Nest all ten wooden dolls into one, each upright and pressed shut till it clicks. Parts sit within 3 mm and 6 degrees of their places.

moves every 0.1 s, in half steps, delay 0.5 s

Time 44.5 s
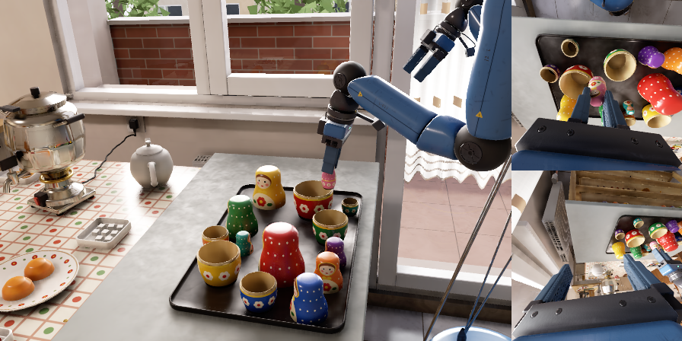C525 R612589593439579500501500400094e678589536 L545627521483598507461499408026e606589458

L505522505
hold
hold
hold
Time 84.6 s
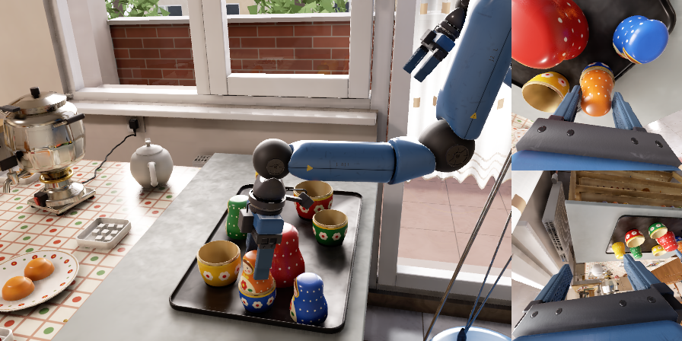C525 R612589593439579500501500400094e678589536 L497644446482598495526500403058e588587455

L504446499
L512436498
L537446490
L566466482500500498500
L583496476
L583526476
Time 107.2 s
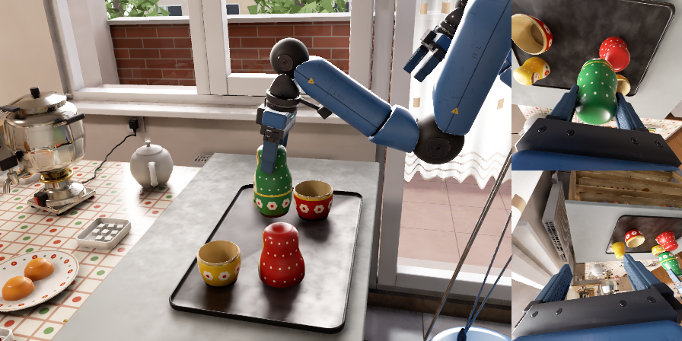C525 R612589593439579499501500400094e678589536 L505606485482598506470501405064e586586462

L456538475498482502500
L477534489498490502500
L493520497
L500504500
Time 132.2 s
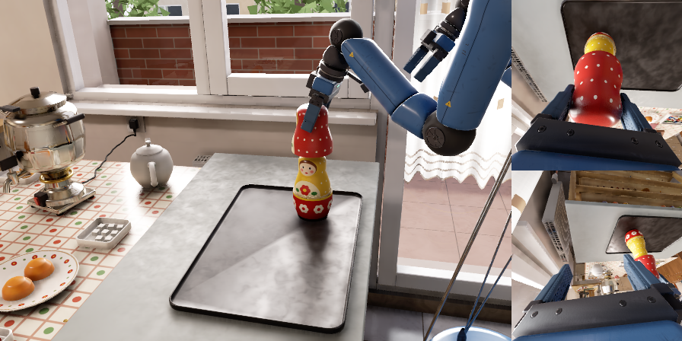C525 R612589593439579500501500400094e678589536 L535602536469594515457500410079e596587472

L500560500
L502556500
L502544500
L502530500
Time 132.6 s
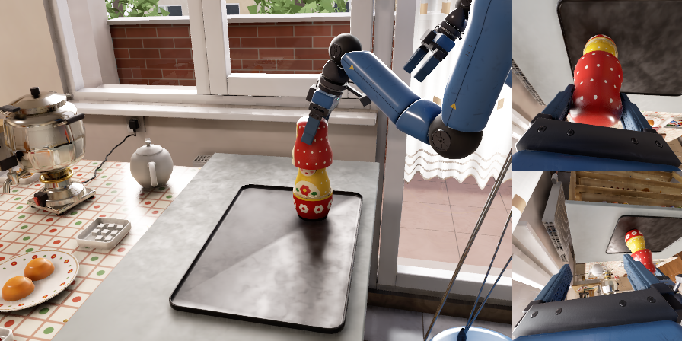C525 R612589593439579499501500400094e678589536 L535613537469594514457500410079e598588469

L500518500
L500512500
hold
hold
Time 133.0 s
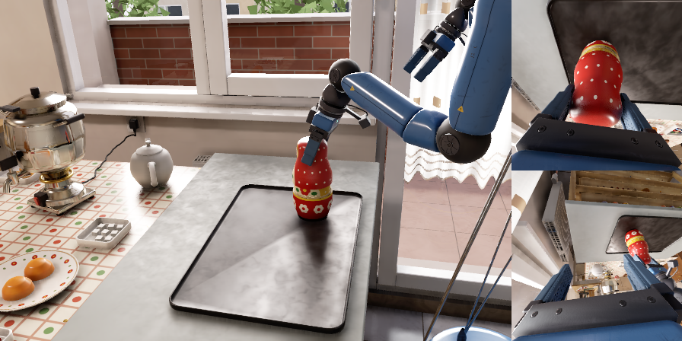C525 R612589593439579500501500400094e678589536 L535626537469594515457500410079e601588466

hold
L500506500
L500512500
L500516500
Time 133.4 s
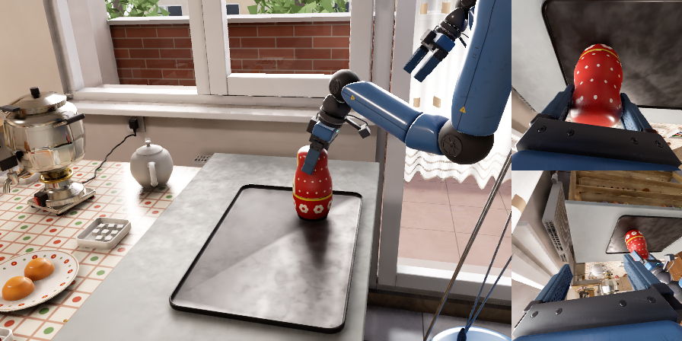C525 R612589593439579500501500400094e678589536 L535631537469594515457500410079e601588465

L500518500
hold
hold
L498508500
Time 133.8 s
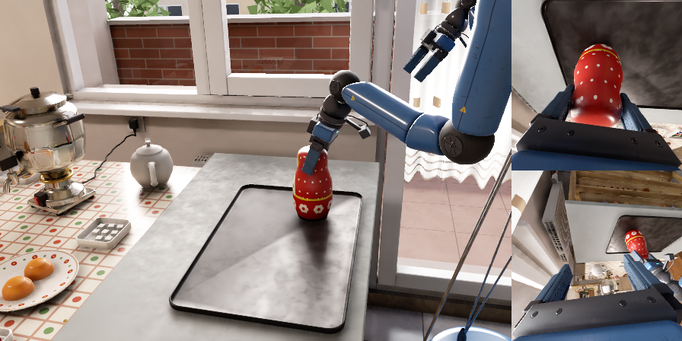C525 R612589593439579500501500400094e678589536 L535632537468594515457500410079e601588465

L500498498
L500488500
L500480500
L500480500
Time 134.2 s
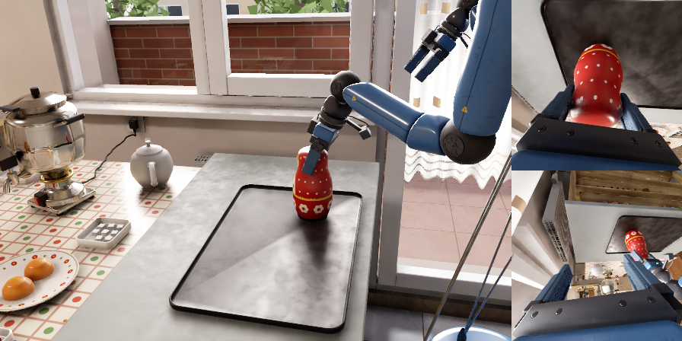C525 R613589593438579500501500400094e679589536 L535632537468593515457500410079e601588465

hold
hold
L500496500
hold
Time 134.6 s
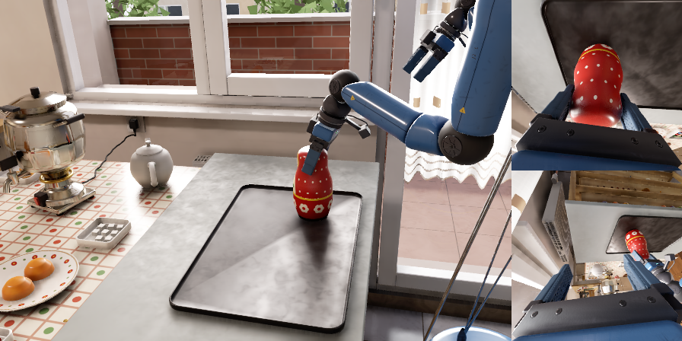C525 R612589593439579499501500400094e678589536 L535631537469594514457500410079e601589465

L500500500
L500506500
L502508500
L502506500
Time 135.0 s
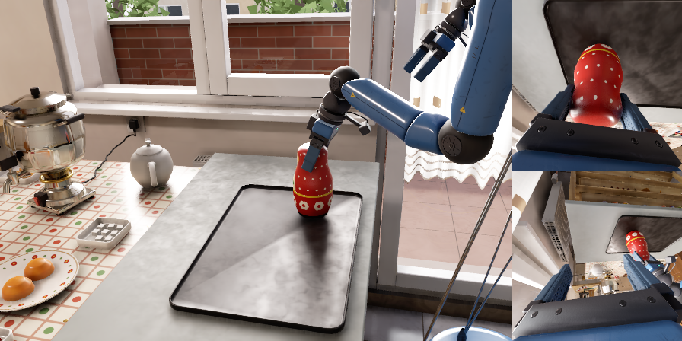C525 R612589593439579500501500400094e678589536 L535629537469594515457500410079e601588465

L502504500500500500515
hold
hold
hold
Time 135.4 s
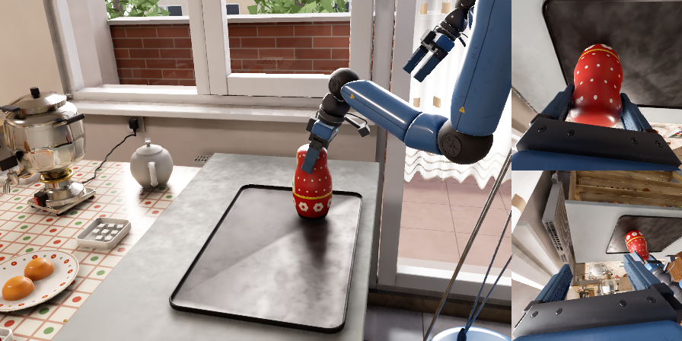C525 R612589593439579499501500400094e678589536 L534631537469594515457500410079e601588465

hold
hold
L500492500
L500474500
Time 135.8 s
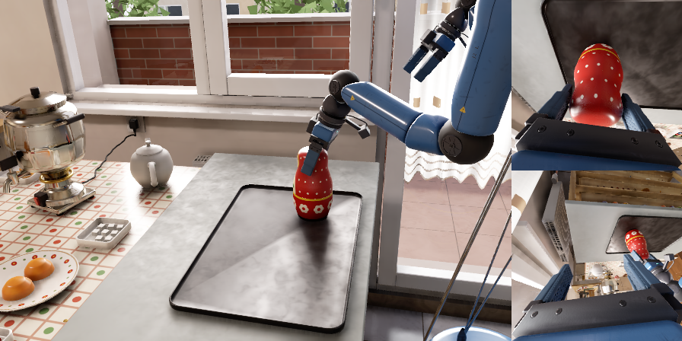C525 R612589593439579500501500400094e678589536 L535631537469594515457500410093e601588465

L500452500
L502432500
L505420497
L509414496
L520422490
